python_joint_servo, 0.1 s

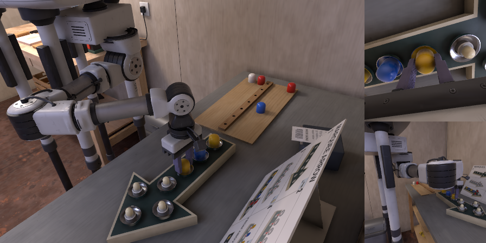R joints 95 90 -87 131 -86 93 -127, 545 -174 65, -3 1 -100, -29 -96 0, 34. Torso joints 611. Base. Camera 831 -654 597, -42 72 -56, 89 46 -7
arm.servo_j([1.661, 1.568, -1.521, 2.292, -1.507, 1.630, -2.213])
arm.gripper.move(0.034)
torso.move(0.611)
base.move(0.000, 0.000, 0.000)

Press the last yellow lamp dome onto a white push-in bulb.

arm.servo_j([1.657, 1.556, -1.549, 2.288, -1.530, 1.618, -2.216])
arm.gripper.move(0.025)
torso.move(0.610)
